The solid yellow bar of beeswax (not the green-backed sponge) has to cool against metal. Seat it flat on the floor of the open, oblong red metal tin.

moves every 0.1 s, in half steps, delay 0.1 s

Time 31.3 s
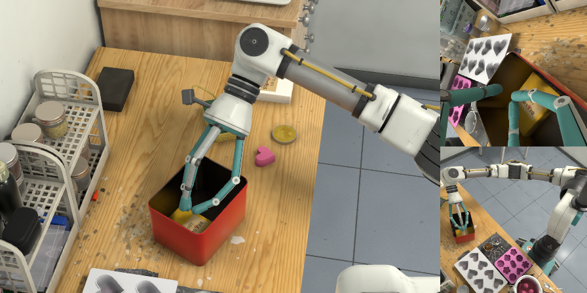C548 R484752445459563435530577556013t500475699i502501700m491506699e586709435

Rt500505500m504497500
Rt500505500m504497500
Rt500505500m505497500
Rt500505500
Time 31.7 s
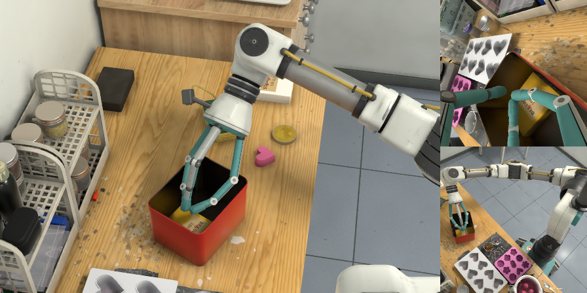C548 R484752445459563435530577556007t500482699i504500700m493504700e586709435

Rt500505500
Rt500505500
Rt500505500
Rt500505500
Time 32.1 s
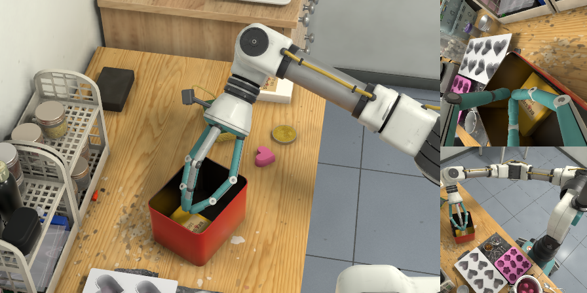C548 R484752445459563435530577556002t500488699i504500700m495503701e586709435

Rt500505500
R499500498t500505500
Rt500506500
Rt500503499i494498498m506496498
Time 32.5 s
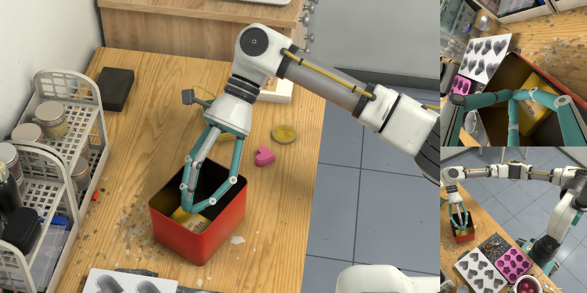C548 R484752445459563435530577556000t500493700i505502701m495503701e586709435

R499500498t500505497i492496496m509495496
hold
R499500498t500505498i492496497
R499500498t500505499
R500500500
hold
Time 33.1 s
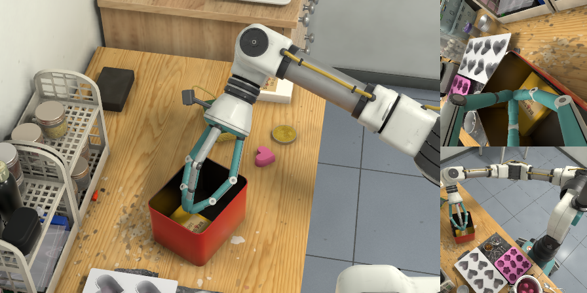C548 R484752445459563435530577556000t500493700i505502700m495502700e586709435

Ri493496497m507496497
R499500498
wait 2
R501500497
hold
R500500500
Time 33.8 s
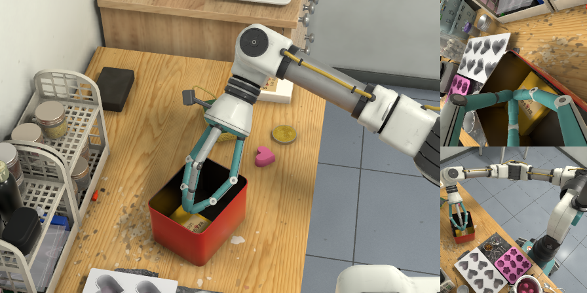C548 R484752445459563435530577556000t500493700i505502700m495502700e586709435

R500500500
hold
R499500498t500505498m506496497
R499500498i494496497
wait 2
R501494497
R501486497
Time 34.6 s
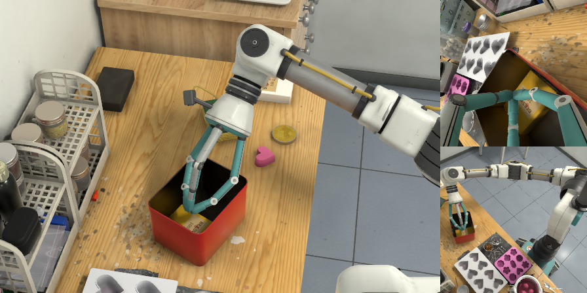C548 R484753445459563435530577556000t500493699i505502700m495502700e586709435

R503472496
R502460495t500504498i494497497
R500446496e505472509
R501434497e506466511
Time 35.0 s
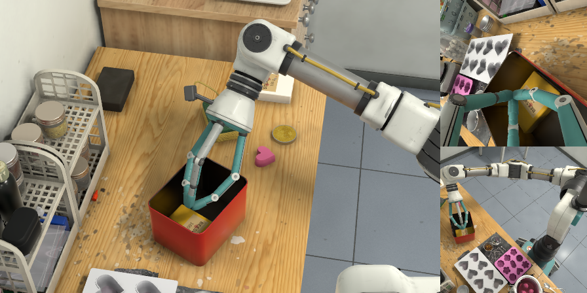C548 R485749445459563435530577556000t500493699i505502700m495502700e587708436

R503426496507502501500e518464513
R506422494516506500500
R509428491528510501500
R509438488537512500500
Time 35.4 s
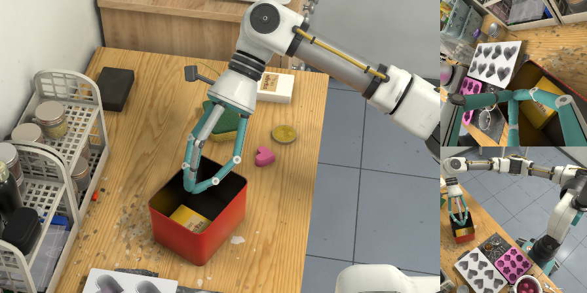C548 R485737445458566438531575558000t500493699i505502700m495502700e591702438

R513450486539512501500
R515454485541512500500t500503499i495497498m505497497
R516458484541512500500t500482505i515508505m485508504
R516462484541512500500t500442507i552530507m448529507
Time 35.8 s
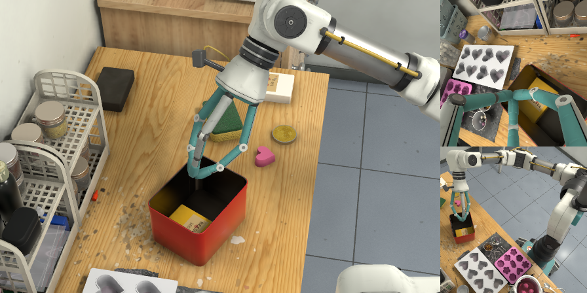C548 R487728445453578459536559572000t500493699i505502700m495502700e602697440

R516466484542512502500t500417500i576544500m424543500
R518468483542512502500t500434494i562536494m438536494
R520470482541512500500m468519492
R520472482539512501500
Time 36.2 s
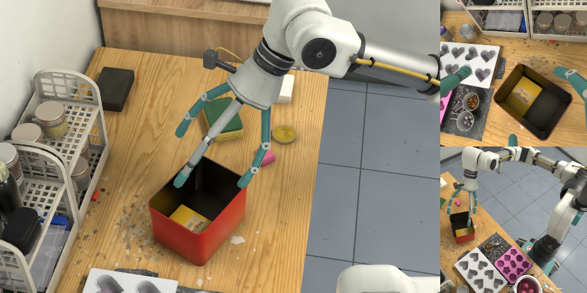C548 R491722444451585484542539582161t500412702i576542703m425542703e611693441

R523476483541514500500i501502499m499501499
R524478482541512500500
R526478481541512500500e525472500
R528480480541512500500
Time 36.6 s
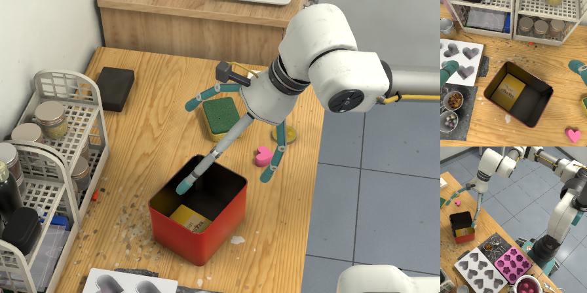C548 R495718443450586510548518586175t500404699i584548700m416548700e616688442

R528484480537512500500
R527488483534510500500
R525490487528508501500
R519492489521506500500
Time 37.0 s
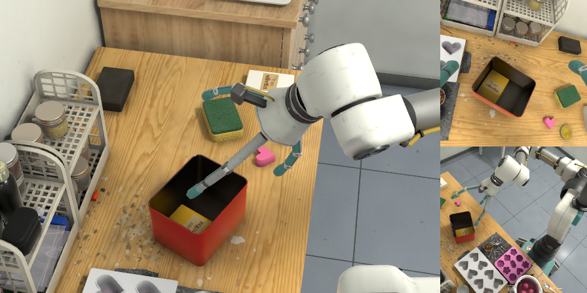C548 R500715442451580534554498584175t500404699i584549700m416548699e619684442

R511494492512504500500
hold
hold
hold
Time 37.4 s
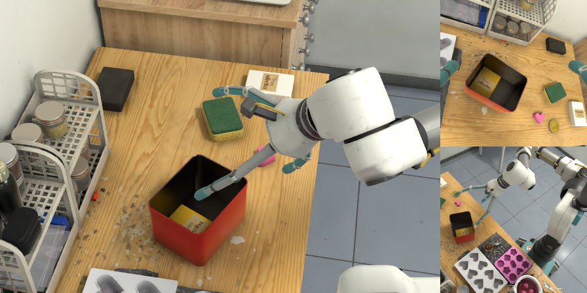C548 R503713441452577542557490582175t500404699i584549700m416548699e620683441

hold
hold
hold
hold
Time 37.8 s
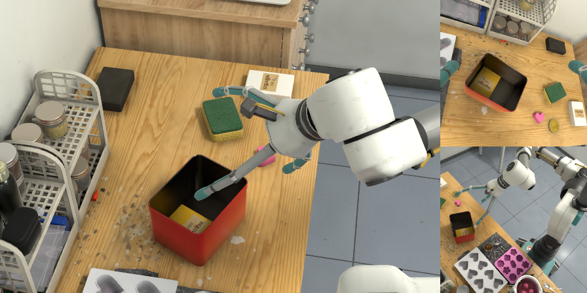C548 R503713441452577542557490582175t500404699i584549700m416548699e620683441

hold
hold
hold
